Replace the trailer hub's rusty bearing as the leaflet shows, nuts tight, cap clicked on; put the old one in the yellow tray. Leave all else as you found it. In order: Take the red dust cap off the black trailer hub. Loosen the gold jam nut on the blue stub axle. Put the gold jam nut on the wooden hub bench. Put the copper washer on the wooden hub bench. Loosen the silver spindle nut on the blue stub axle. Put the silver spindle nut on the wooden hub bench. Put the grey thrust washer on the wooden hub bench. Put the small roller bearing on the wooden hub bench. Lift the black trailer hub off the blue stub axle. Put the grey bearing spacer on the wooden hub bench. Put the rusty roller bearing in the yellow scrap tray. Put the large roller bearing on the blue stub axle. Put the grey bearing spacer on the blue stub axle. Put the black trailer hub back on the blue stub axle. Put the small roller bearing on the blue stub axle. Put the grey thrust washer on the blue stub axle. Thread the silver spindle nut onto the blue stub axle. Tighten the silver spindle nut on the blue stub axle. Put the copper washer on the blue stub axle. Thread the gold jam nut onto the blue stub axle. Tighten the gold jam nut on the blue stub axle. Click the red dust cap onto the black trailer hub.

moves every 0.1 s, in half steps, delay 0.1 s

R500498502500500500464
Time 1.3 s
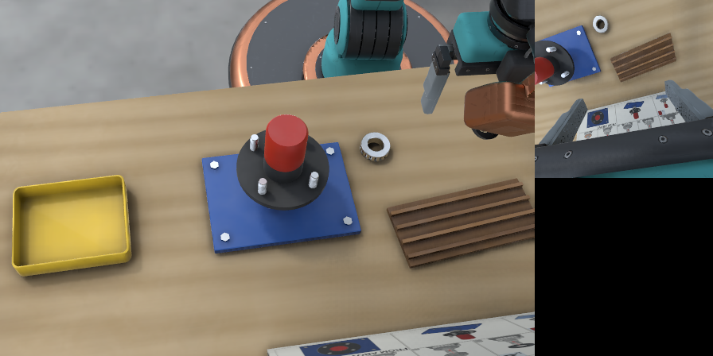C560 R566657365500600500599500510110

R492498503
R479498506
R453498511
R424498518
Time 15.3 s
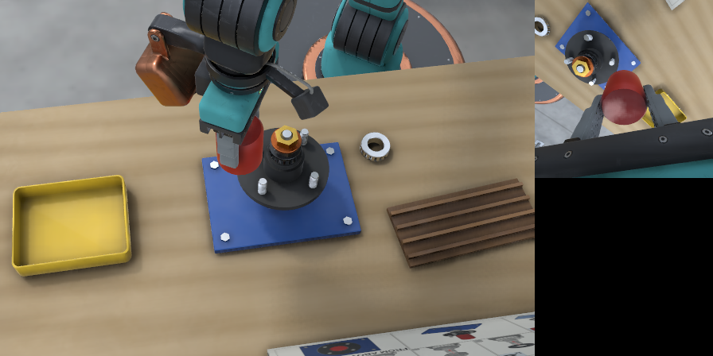C560 R496670356501600501463501407054

R427604436498534501500
R433612439498532501500
R438618445499532503500
R445622452499530503500
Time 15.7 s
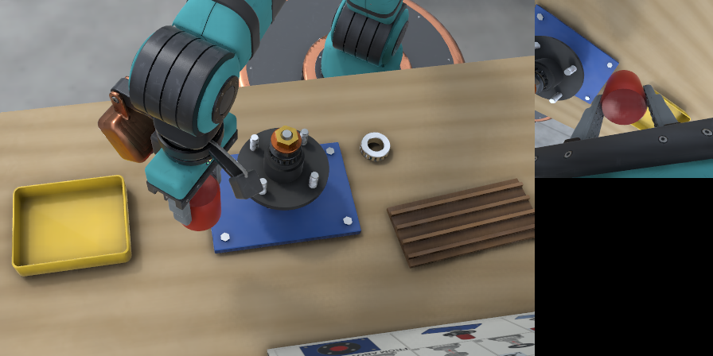C560 R484687345501600500446500416054

R454626461500528500500
R465628469500524500500
R477618480500520500500
R488598489498514501500
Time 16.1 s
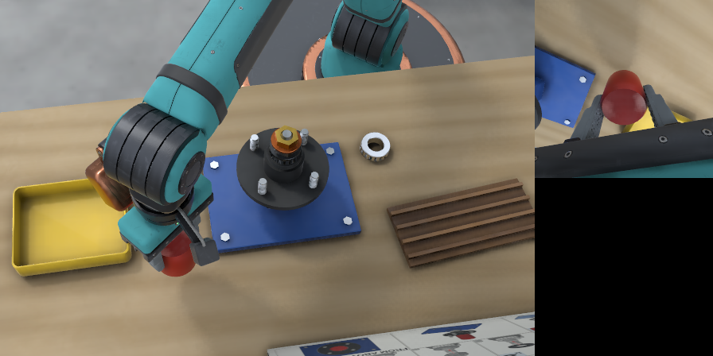C560 R476708339501600500434501425054

R497570497
R500542500499504501500
R501520501
hold
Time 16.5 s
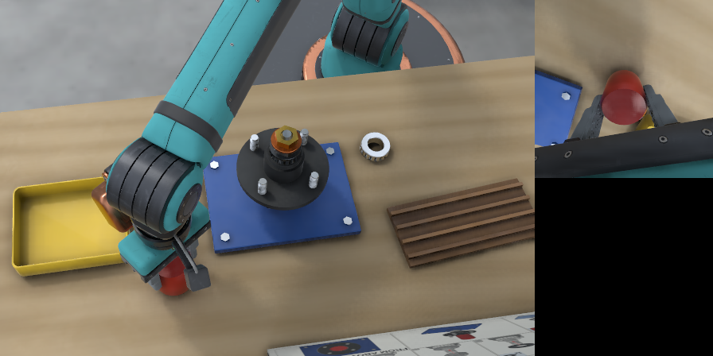C560 R475719338500600500430500428054

R501500501
hold
hold
R501498501500500500513
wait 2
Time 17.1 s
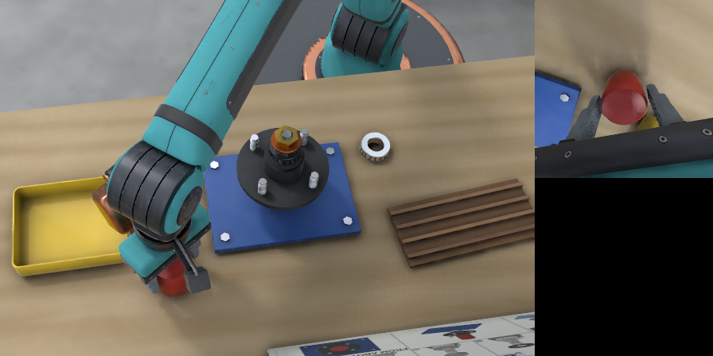C560 R475720337500600500430500428067

hold
R503494503
R501478501
R503456503
R504420504500506500500
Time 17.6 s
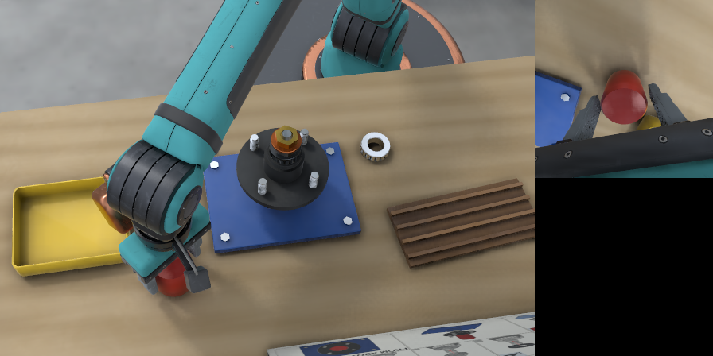C560 R475719337500600500430500428067

R511390511500512500500
R525370526500520500500
R543366539500526500500
R562376557500534500500
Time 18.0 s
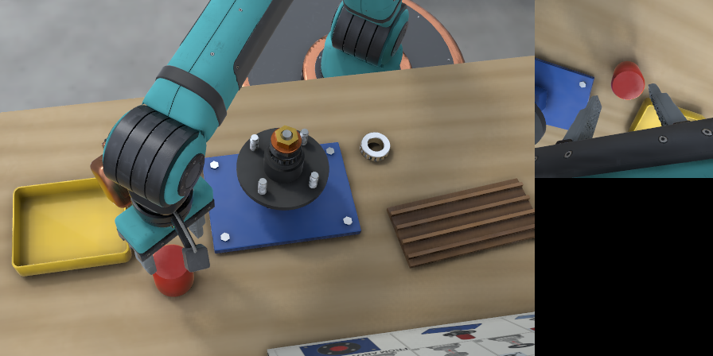C560 R477702339500600500425500433067

R578388569500538500500
R591406581500542500500
R598422590500542500500
R606438595500544500500
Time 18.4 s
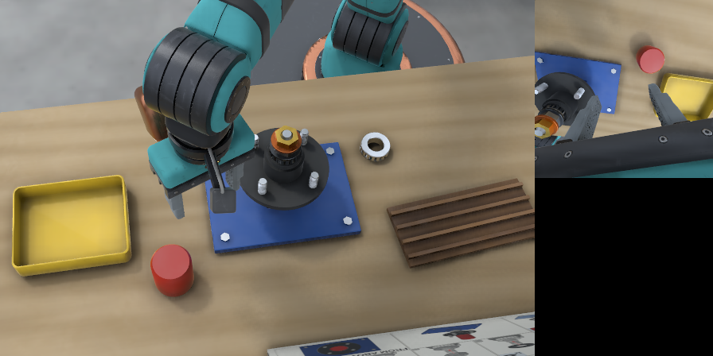C560 R489685350500600500413500451067

R607456597500542500500
R605474594501540498500
R594494585501536498500
R568518564501528498500
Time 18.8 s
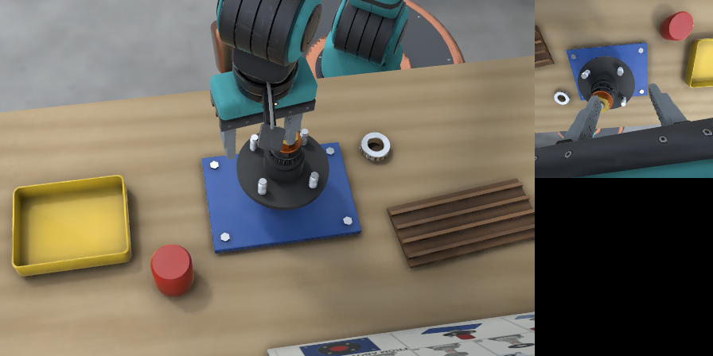C560 R506678365499600500404499472067

R543536540501520498500
R522544521500512500500
R511540508
R505526505500502500500
